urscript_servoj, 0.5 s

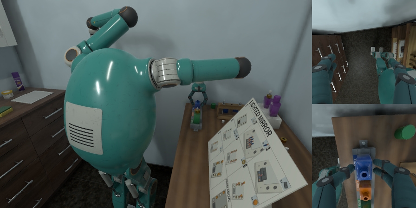R joints 76 75 -72 107 86 -77 129, 449 -296 62, 0 -1 -100, 20 -98 1, 42, tips 0 -30 145, 12 29 147, -12 29 146. L joints 154 -9 115 132 -127 -82 7, 283 330 319, 0 0 -100, 0 -100 0, 126, tips 0 75 145, 12 -74 147, -12 -74 147. Torso joints 466. Base. Camera -564 -470 559, 81 38 -45, 42 -91 -3
servoj([1.3207, 1.3037, -1.2591, 1.8699, 1.4943, -1.3436, 2.2454]) # right
rq_move(169) # right
set_thumb([0.000, -0.030, 0.145]) # right
set_index([0.012, 0.029, 0.147]) # right
set_middle([-0.012, 0.029, 0.146]) # right
servoj([2.6931, -0.1619, 1.9988, 2.3014, -2.2120, -1.4285, 0.1232]) # left
rq_move(0) # left
set_thumb([0.000, 0.075, 0.145]) # left
set_index([0.012, -0.074, 0.147]) # left
set_middle([-0.012, -0.074, 0.147]) # left
set_torso([0.466])
set_base([0.000, 0.000, 0.0000])

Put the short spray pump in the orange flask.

servoj([1.3773, 1.3506, -1.2121, 1.8951, 1.5670, -1.4206, 2.2325]) # right
rq_move(171) # right
set_thumb([0.000, -0.028, 0.145]) # right
set_index([0.012, 0.027, 0.147]) # right
set_middle([-0.012, 0.027, 0.146]) # right
